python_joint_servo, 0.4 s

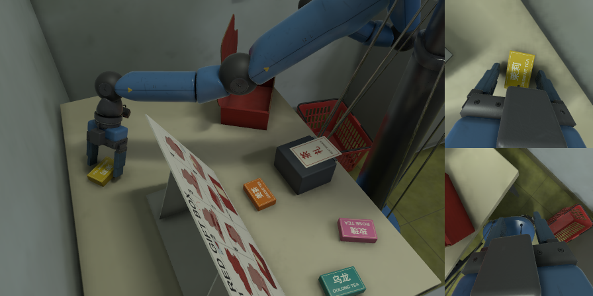R joints -5 -29 137 -1 -89 5, 326 -200 841, 34 0 -94, 0 -100 0, 61. L joints 15 42 46 -23 -79 69, 661 465 827, 6 42 -91, 99 -15 0, 79. Torso joints 657. Base. Camera 160 951 1537, 22 -66 -72, -95 -32 0
right.servo_j([-0.087, -0.503, 2.397, -0.026, -1.546, 0.085])
right.gripper.move(0.061)
left.servo_j([0.268, 0.740, 0.797, -0.406, -1.370, 1.198])
left.gripper.move(0.079)
torso.move(0.657)
base.move(0.000, 0.000, 0.000)

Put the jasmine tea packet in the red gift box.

right.servo_j([-0.088, -0.503, 2.396, -0.027, -1.546, 0.086])
left.servo_j([0.275, 0.754, 0.744, -0.407, -1.327, 1.199])
left.gripper.move(0.073)
